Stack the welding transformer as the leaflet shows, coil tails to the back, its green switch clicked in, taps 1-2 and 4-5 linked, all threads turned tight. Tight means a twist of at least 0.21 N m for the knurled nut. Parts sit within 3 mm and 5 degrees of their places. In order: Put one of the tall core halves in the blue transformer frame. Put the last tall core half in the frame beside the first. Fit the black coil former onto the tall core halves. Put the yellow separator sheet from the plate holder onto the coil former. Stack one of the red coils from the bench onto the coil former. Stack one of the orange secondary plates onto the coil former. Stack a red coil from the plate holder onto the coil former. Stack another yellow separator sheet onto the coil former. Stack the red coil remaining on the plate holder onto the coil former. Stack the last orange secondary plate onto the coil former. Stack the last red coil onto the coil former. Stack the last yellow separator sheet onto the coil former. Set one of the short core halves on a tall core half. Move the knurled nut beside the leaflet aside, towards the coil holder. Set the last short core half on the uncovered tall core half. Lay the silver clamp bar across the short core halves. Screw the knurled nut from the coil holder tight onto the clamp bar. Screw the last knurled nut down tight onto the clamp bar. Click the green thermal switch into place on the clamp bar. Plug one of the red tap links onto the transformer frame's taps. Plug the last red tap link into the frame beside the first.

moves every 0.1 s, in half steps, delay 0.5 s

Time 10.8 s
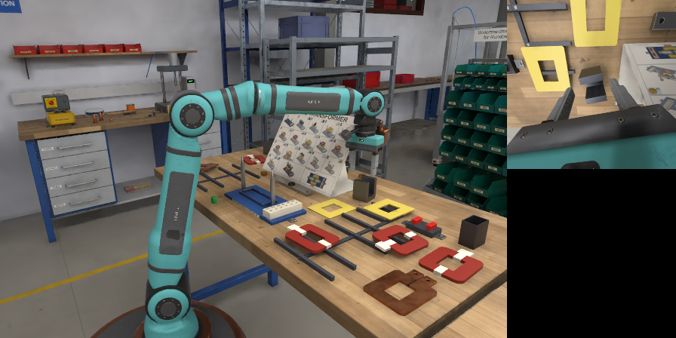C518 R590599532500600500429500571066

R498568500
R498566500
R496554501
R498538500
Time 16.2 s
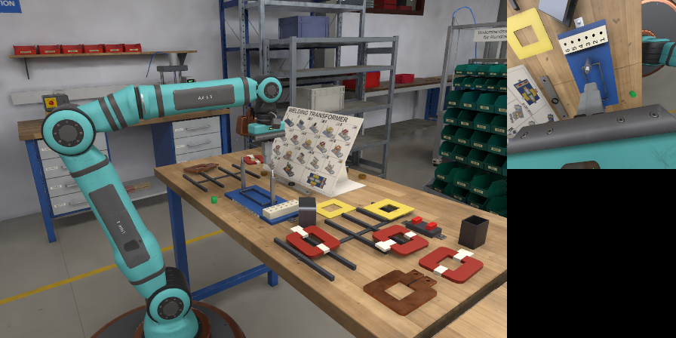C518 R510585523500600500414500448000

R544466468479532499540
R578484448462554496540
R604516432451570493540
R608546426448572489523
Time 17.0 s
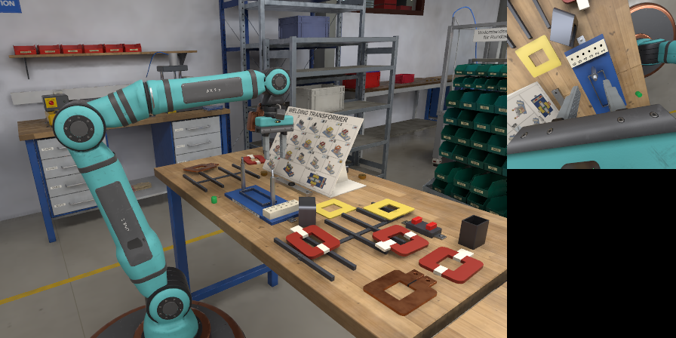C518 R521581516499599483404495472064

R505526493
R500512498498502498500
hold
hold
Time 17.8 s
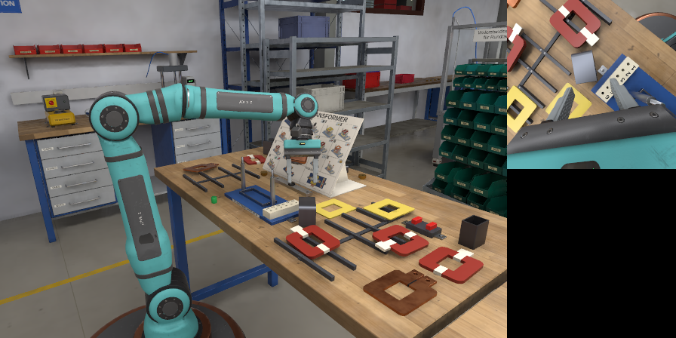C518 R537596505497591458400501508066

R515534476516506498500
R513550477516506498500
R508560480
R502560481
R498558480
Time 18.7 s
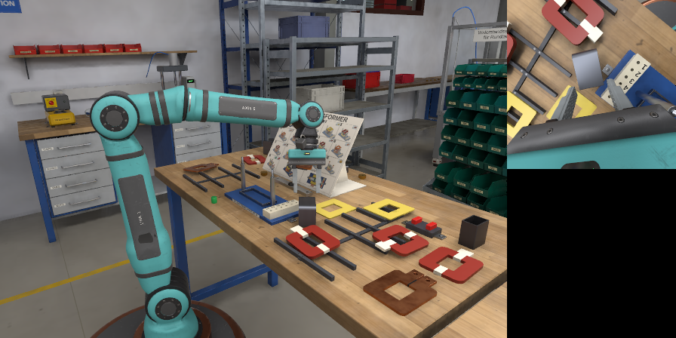C518 R540606501496595468401500512056

R495530489
R496516493
hold
hold
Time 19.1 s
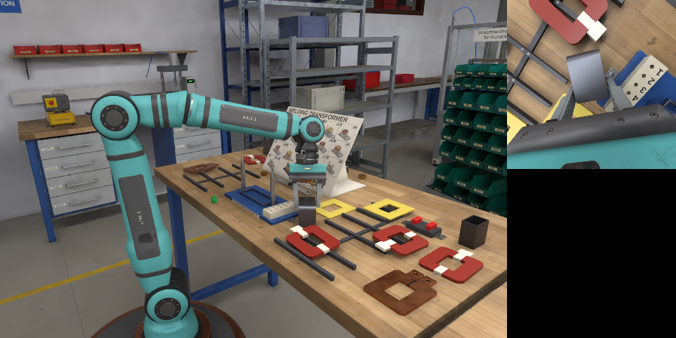C518 R540616498496595468401500512056

hold
R498498500500500500460
R498498500500500500460
R498498500500500500460
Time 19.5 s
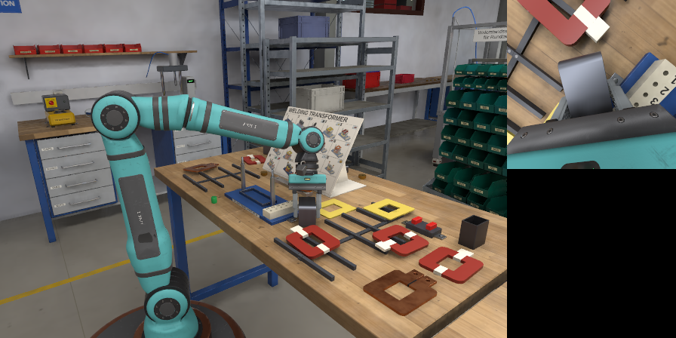C518 R539621496496595468401500512056

R498498500500500500490
R498490500500500500490
R498474500500500500490
R498456500
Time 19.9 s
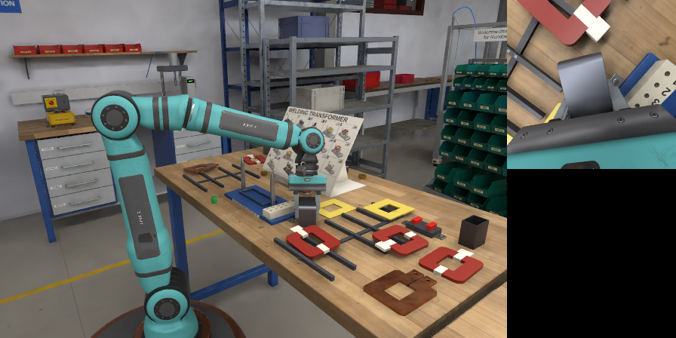C518 R539621496496595468401500512050

R498442498
R498440498
R498456500
hold
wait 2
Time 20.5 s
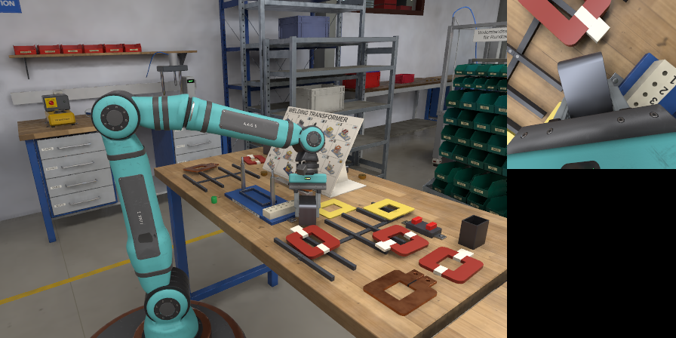C518 R539618496496595468401500512050

R496476499502500498500
R491462498507502494500
R478448493519508485500
R466444487534512476500
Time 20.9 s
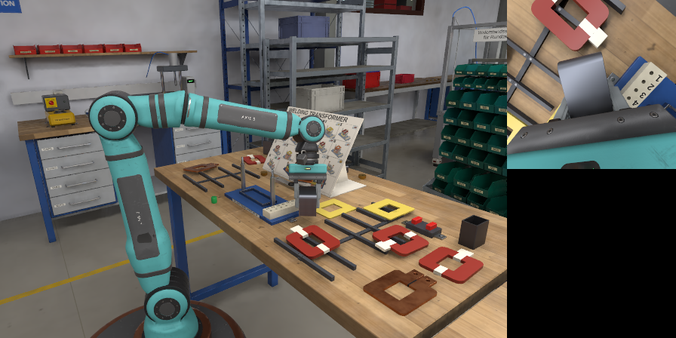C518 R539613496496595468401500512050

R458450485544516470500
R453460484550518466500
R453468484552518468500
R453474482553518470500
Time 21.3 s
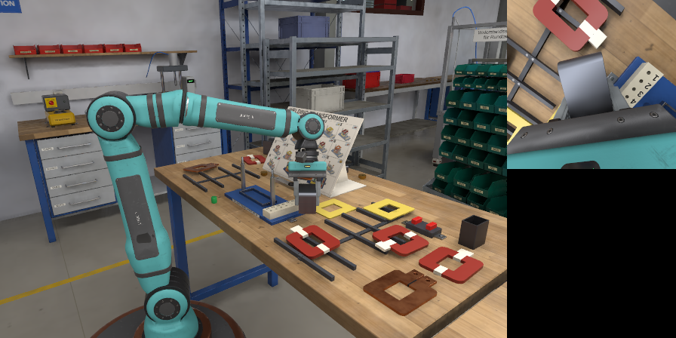C518 R538609496499596473401502513050

R453478482555518471500
R452482480555518473500
R452484480556518475500
R452486480554516476500
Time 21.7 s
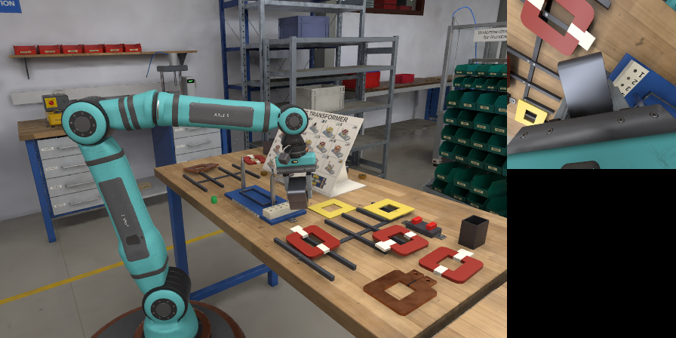C518 R531603493515599501404514525050

R454488480554514478500
R454492480555514479500
R454496480557512481500
R454504478560512482500
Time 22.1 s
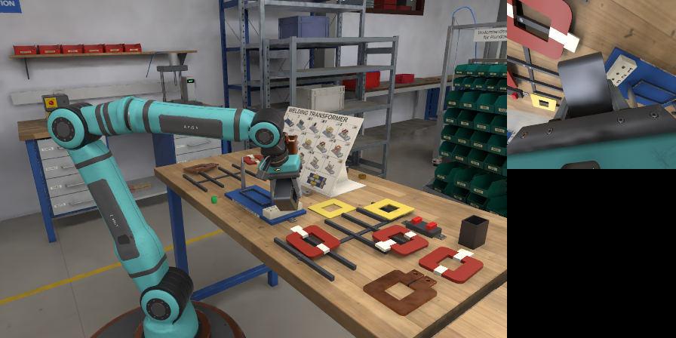C518 R524601490532589531410518541050

R456520477558510483500
R460536478552508486500
R472546484539504491500
R483544489
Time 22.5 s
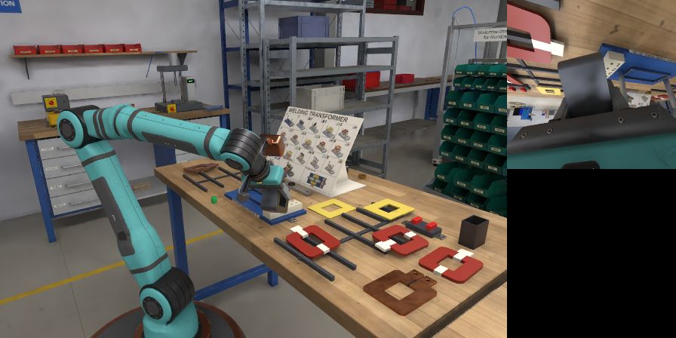C518 R516600488546569556416513553050

R493530495
R495514497502500500500
hold
hold
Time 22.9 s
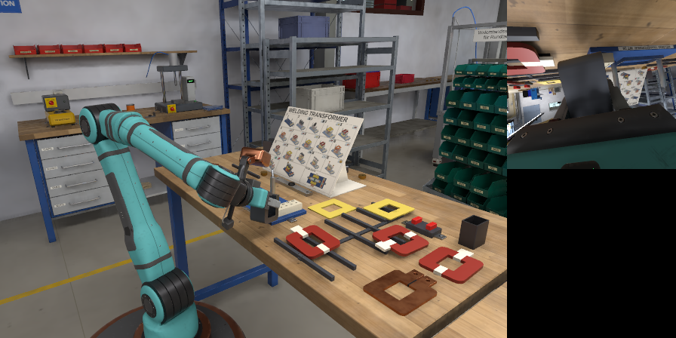C518 R509605484554545571420502560050

hold
hold
hold
hold
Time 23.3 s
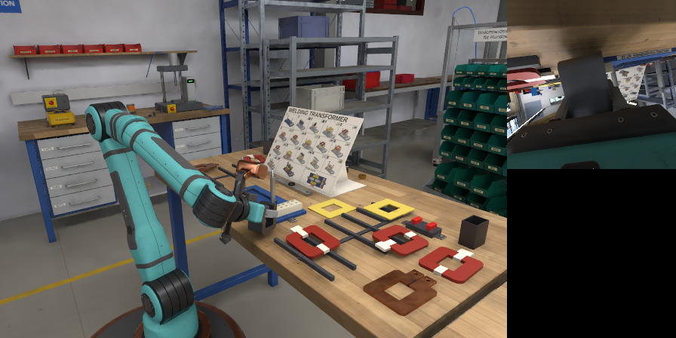C518 R509610484555542573420501560050

R501496496
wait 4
R498500498500500502500
R500506498498498502500
R500510500
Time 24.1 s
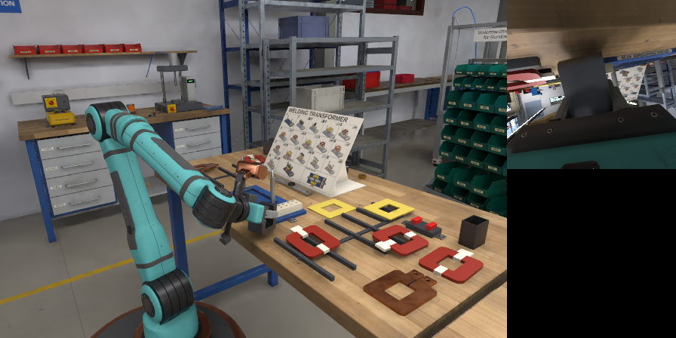C518 R509610484555542573420501560050

R500510500498498502500
R498504498498500502500
R498500498
hold
hold
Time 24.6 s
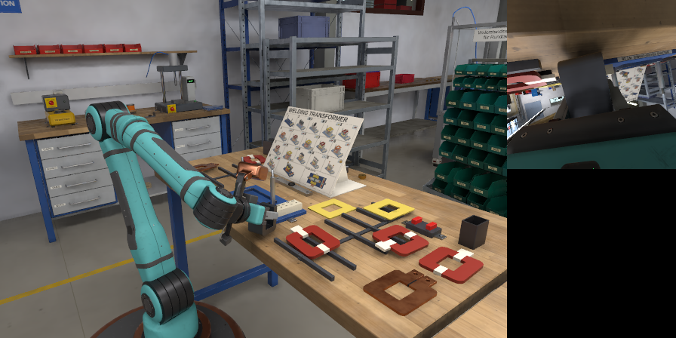C518 R509611484554543573420500559050

R500502498500500502510
hold
hold
hold
R498496498
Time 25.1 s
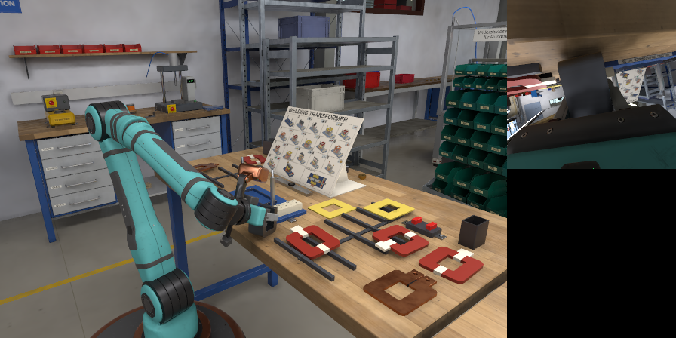C518 R509612484554543573420500559050

R498480498
R498456498498500500500
R497422497491500506500
R494400493479500515506
R489410486456498532500
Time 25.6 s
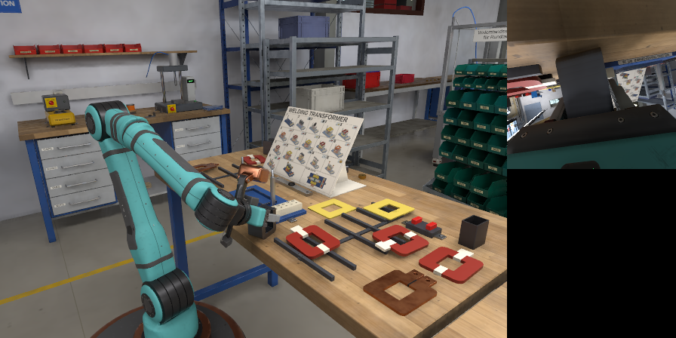C518 R509613484553543573420499559060

R483434477437500547500
R479462472428500553500
R479476470428500553500
R478488468431500550500
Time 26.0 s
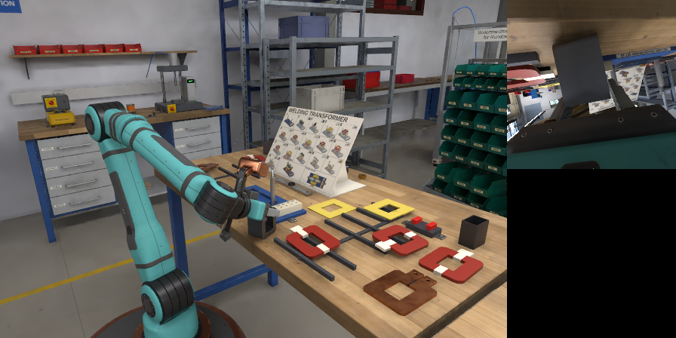C518 R509604484552546571420499559060

R480498468431500548500
R480506468432500546500
R484520475445500537500
R490534482463500527500
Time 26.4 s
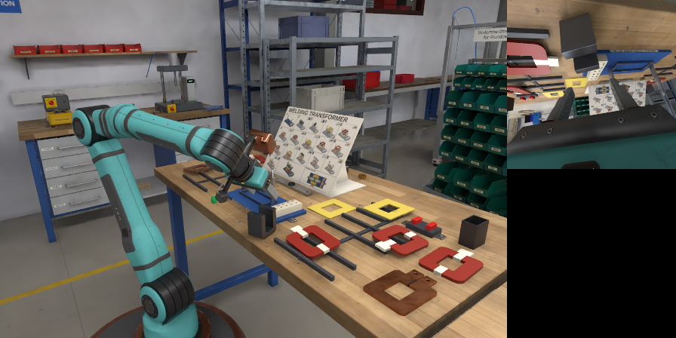C518 R506594481535580549419499559066

R493530489481500515500
R497518495
hold
hold
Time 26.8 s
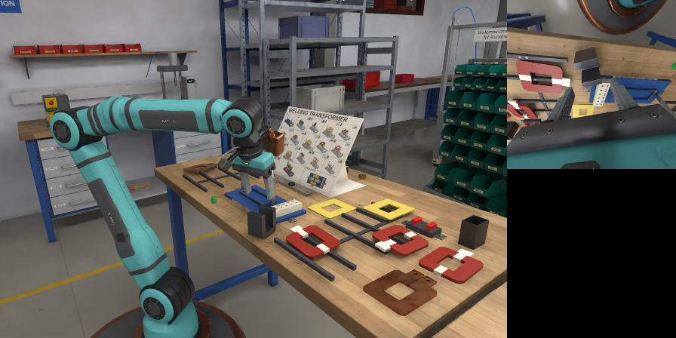C518 R503594476509599512420500560066

hold
R497514495
R496530491
R496546491
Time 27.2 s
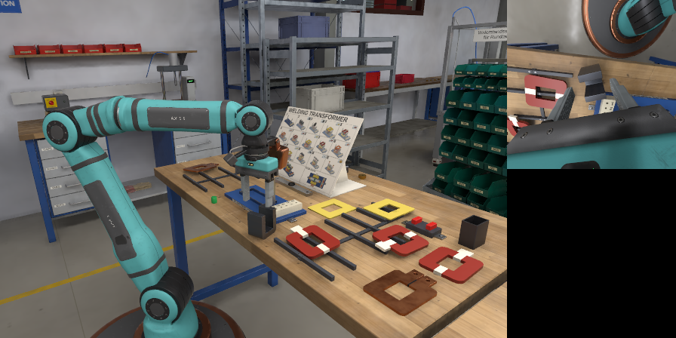C518 R502599474500600500420500560066

R497552495
R500556498
R500556498
R500556498
R498552498
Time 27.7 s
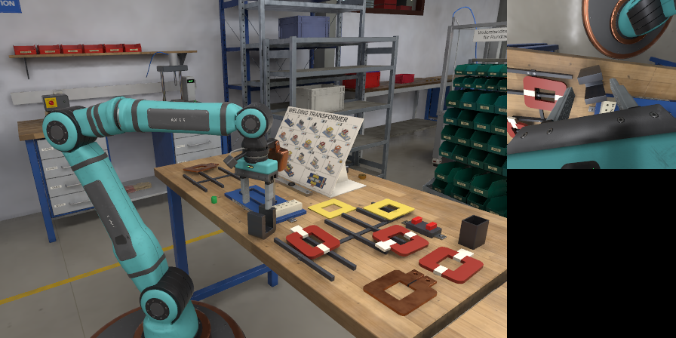C518 R501602474500600500420500560066

R500540500
R500528500
R500514498
hold
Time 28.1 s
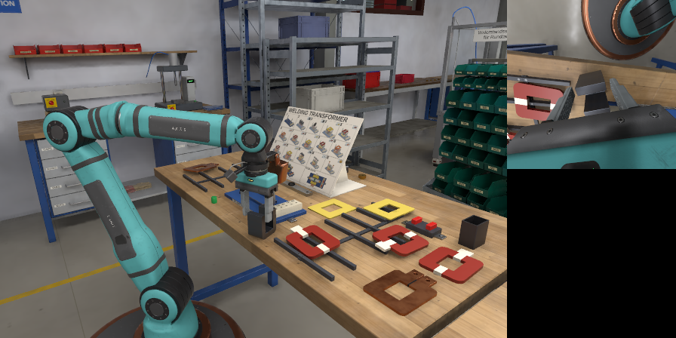C518 R501611473500600500420500560066

hold
hold
R500498500500500500460
R500498500500500500460
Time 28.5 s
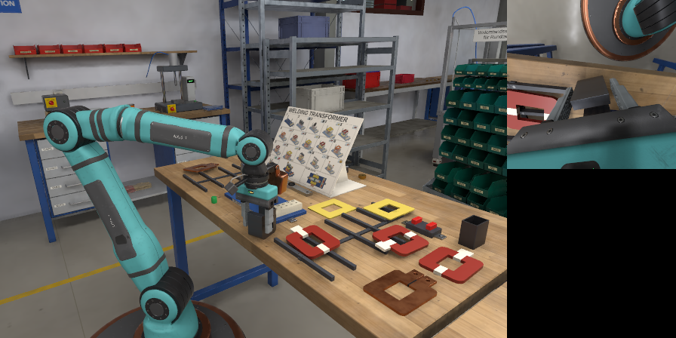C518 R501618473500600500420500560066

R500498500500500500460
R500500498500500500490
R500490498500500500490
R500472498500500500490
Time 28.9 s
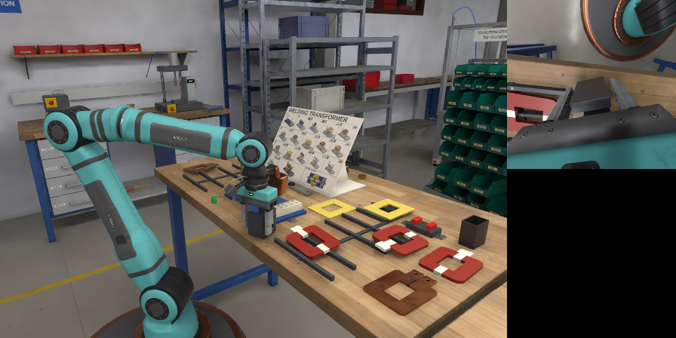C518 R501619473500600500420500560062

R500454498
R500442500
R500442500
R500460498
R500476498
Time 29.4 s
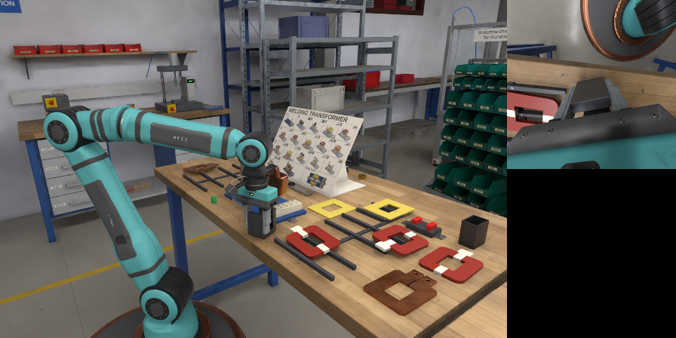C518 R501618473499600499420500560050

hold
hold
R498472502502498500500
R500448508503492497500
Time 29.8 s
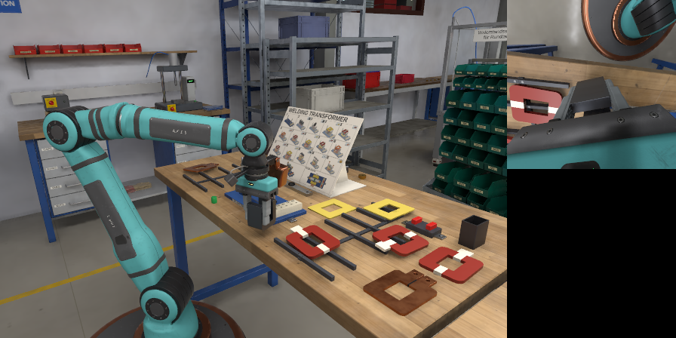C518 R501610473500600499420500560050

R504414528503480497500
R509392551502464498500
R514384579502446500500
R517386601502430500500
R518396617502420500500
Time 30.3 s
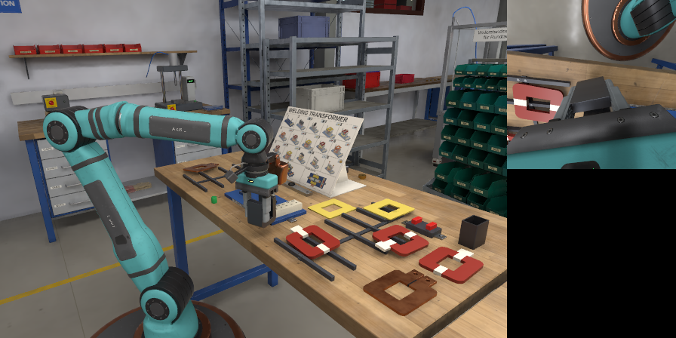C518 R501608474499600499419500559050

R520404625502414500500
R521418631502410500500
R522438632504410499500
R520488625504414499500
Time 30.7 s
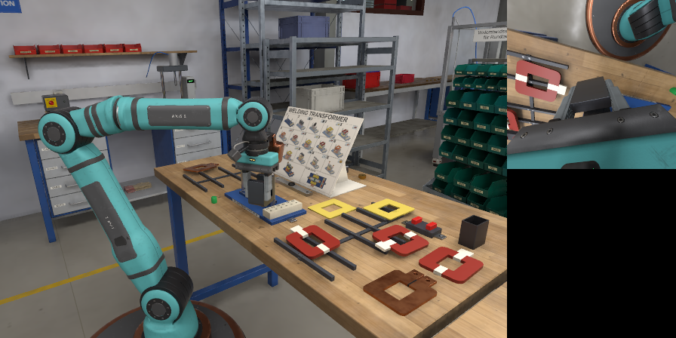C518 R503592483500600499408500539050

R517542611504424501500
R513594583502442502500
R508624554502462502500
R502634526
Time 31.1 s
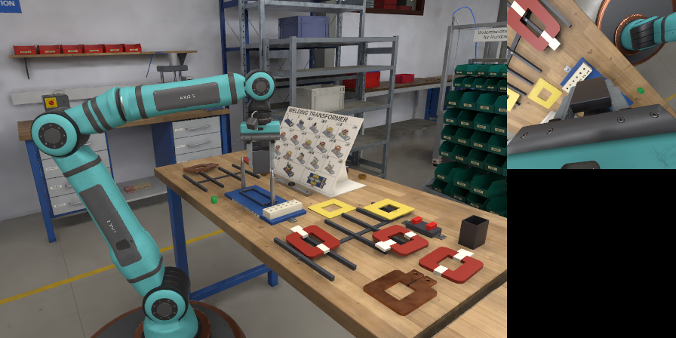C518 R506577504500600499401500489050

R498630511
R497604503502496502500
R496574501
R498538498
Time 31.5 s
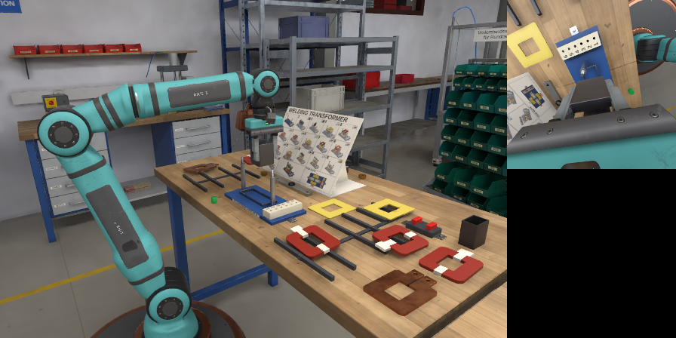C518 R509586522501600499413500450050

R498512498
hold
hold
R498496500
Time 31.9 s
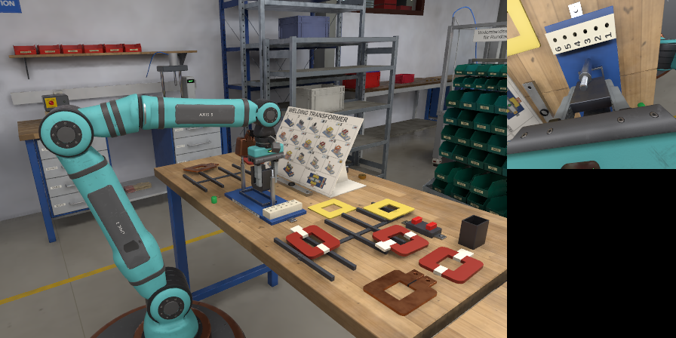C518 R510607524500600500416500445050

R500500500
R500504500502500502500
R500506498
R498506498
R498506498
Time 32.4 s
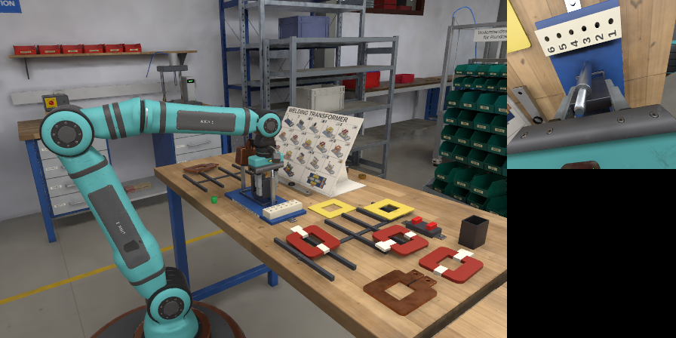C518 R510611524500600500417500445050

R498506500
R498504500
hold
hold
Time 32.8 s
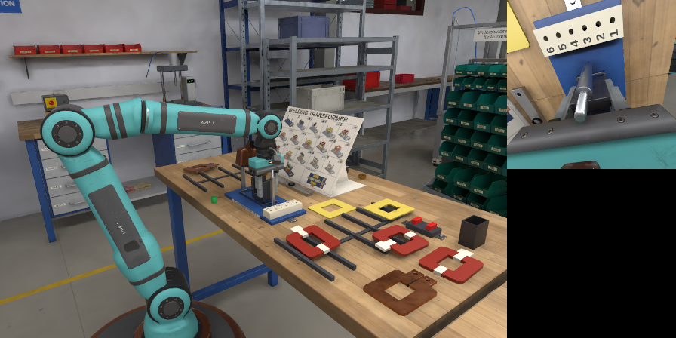C518 R510613524500600500417500445050

hold
R500500498500500500510
hold
hold
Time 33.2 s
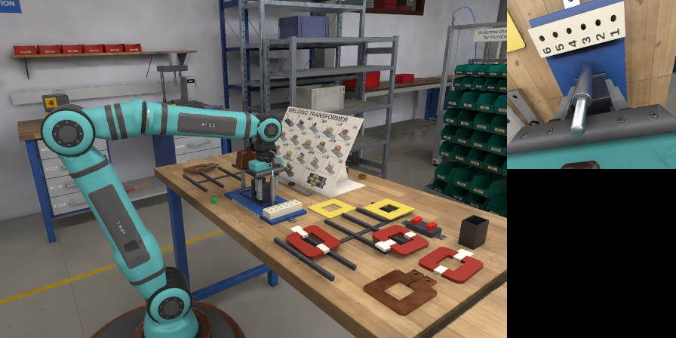C518 R510616525500600500417500445050

hold
R498496498
R498478498
R498452498
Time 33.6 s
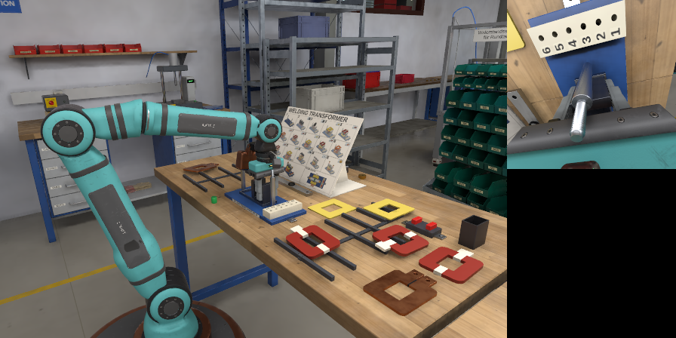C518 R510616525500600500417500445060

R498416498
R498392498
R500396498
R500418498
R500452498
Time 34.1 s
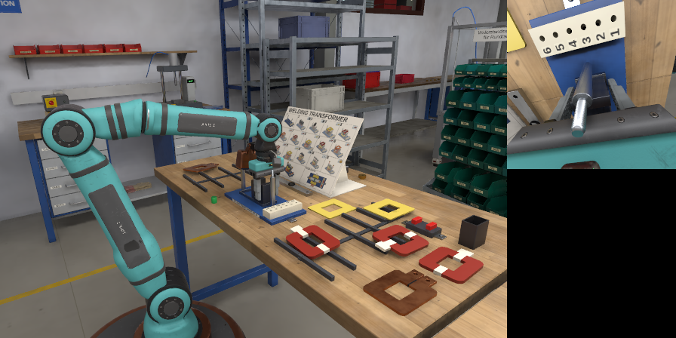C518 R510613525500600500417500445060

R498476498
hold
hold
hold
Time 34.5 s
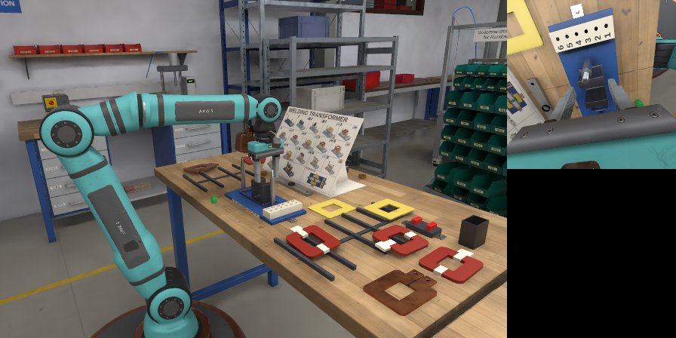C518 R510596524500600500417500445060

B500501500
B498508500
B494521500
B490535500
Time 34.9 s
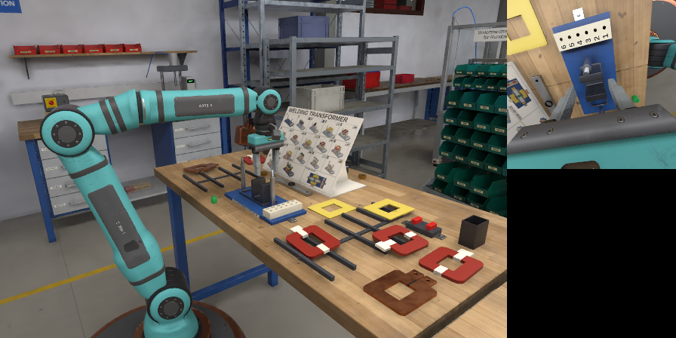C518 R510594524500600500417500445060

B487547500
B485555500
B485558500
B485556500
B487549500
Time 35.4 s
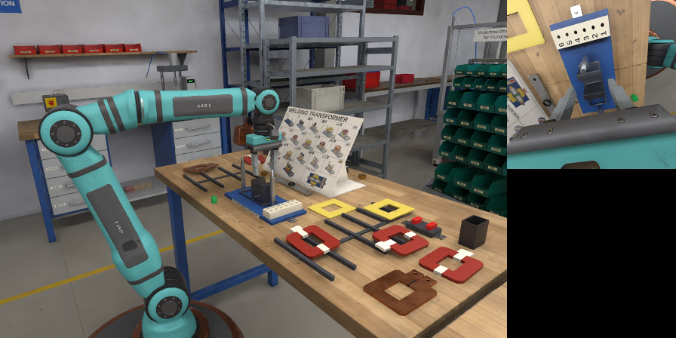C518 R505594527499600500417500445060

B489538500
B493525500
hold
hold
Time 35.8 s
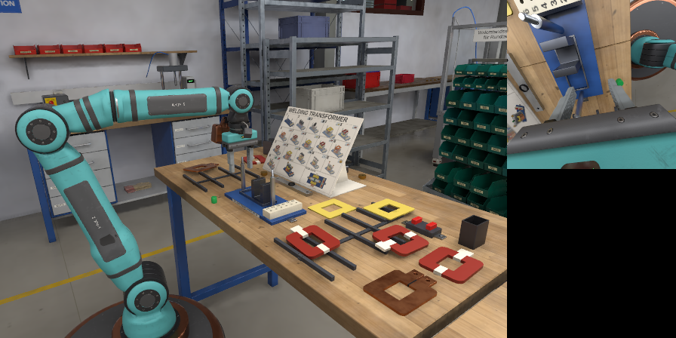C518 R483594537500600500417500445060

hold
hold
hold
hold
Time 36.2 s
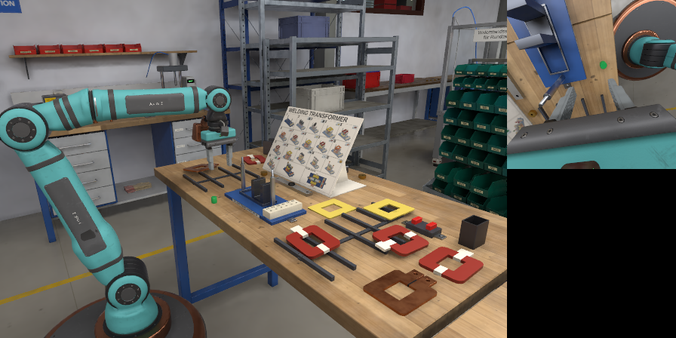C518 R469593543500600500417500445060

R500496498
R501480504
R503464514500504500500
R515454550500512500500
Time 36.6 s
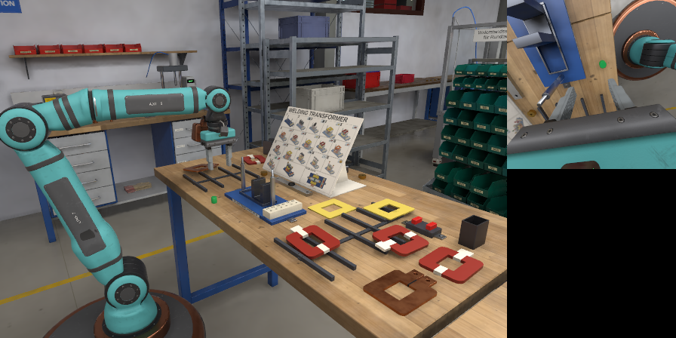C518 R470594543500600500417500445060

R528456588500522500506
R542468624500530500500
R546480641500534500500
R548490651502536500500
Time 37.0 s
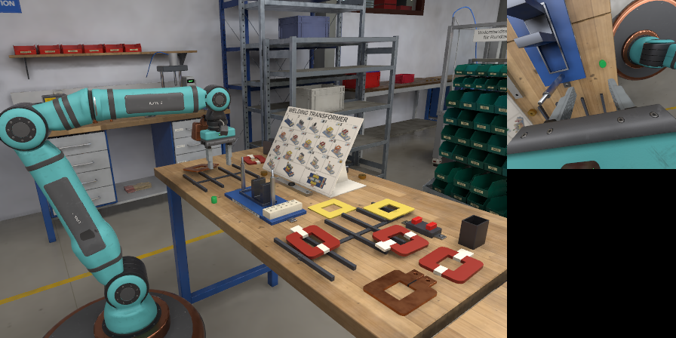C518 R470591544500600500416500445060

R549496653502536500500
R549500653502536500500
R549504653502536500500
R549506653502536500500
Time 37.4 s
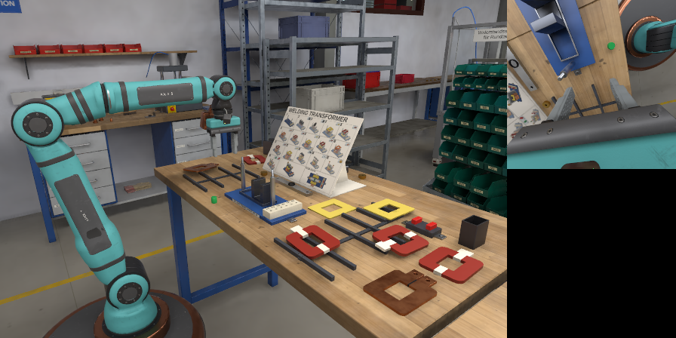C518 R476585561500600499409500458066

R549506653502536500500
R549506653502536500500
R549506653502536500500
R549506653502536500500
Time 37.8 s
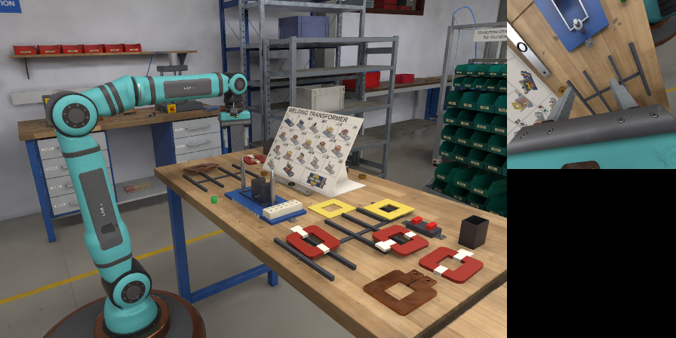C518 R484585587500600499402500479066

R551506653502536500500
R551508653502536500500
R549508653502536500500
R549510653502536500500
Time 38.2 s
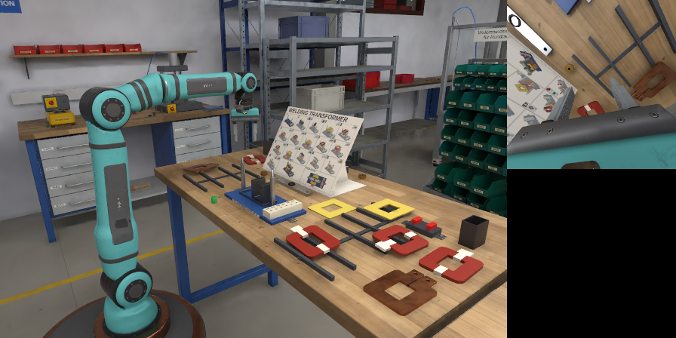C518 R493586613500600499400500500066

R548512651502534500500
R550516651502534500500
R550520649500534500500
R546528641500534500500
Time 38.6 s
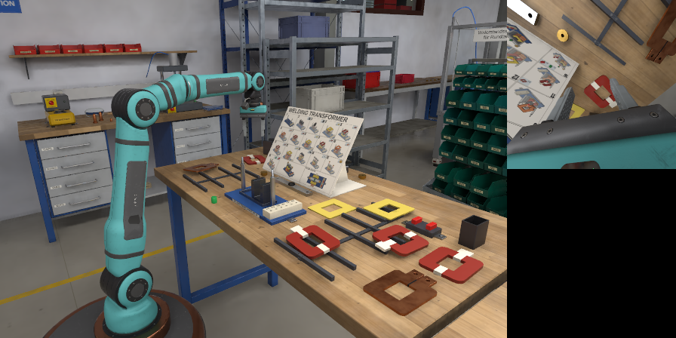C518 R501588639500600500402500521066

R541538628500532500500
R530542596502524500500
R519538559502514500500
R510524526502506500500
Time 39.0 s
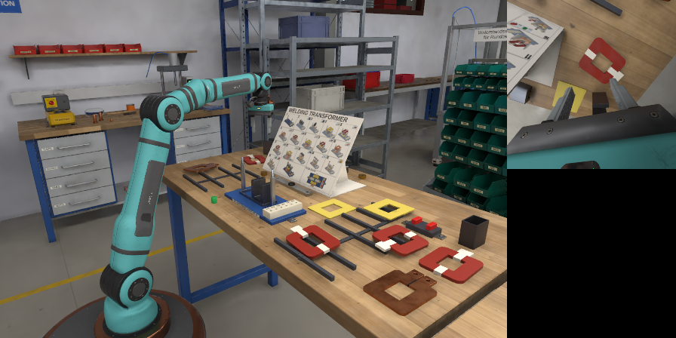C518 R510590665500600500409500541066

hold
hold
hold
hold
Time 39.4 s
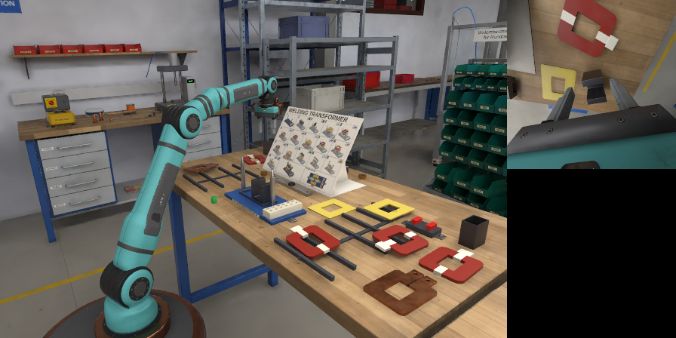C518 R516597683499600500416500554066

R499512496
R499528494
R499544494500502500500
R499552496
R500556498
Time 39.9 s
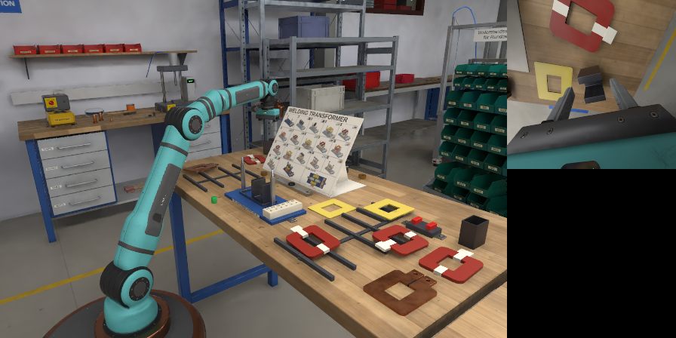C518 R516599685500600500417499555066

R500556498
R498554498
R498550498
R500538498
